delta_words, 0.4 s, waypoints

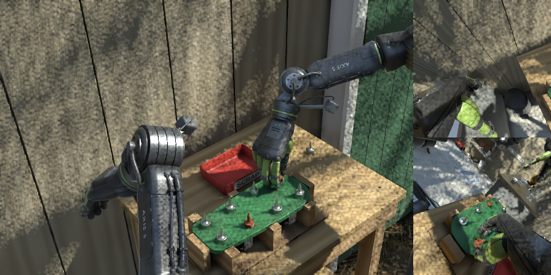R 115 830 975, 0 100 -1, -53 -1 -85, 33, tips 15 23 125, 24 71 126, 6 71 125, -10 40 66, -21 39 60. L -182 660 688, 0 100 0, 85 0 -53, 96, tips 15 12 123, 21 -106 124, 4 -106 125, -13 -107 122, -28 -104 102. Base. Camera 918, -4 59 81, 100 6 0

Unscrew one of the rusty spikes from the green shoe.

R down 1 away 1 tipaway 0 close 12t500506500i500494500m500495500r499500500l499500500 L right 0 B500500500
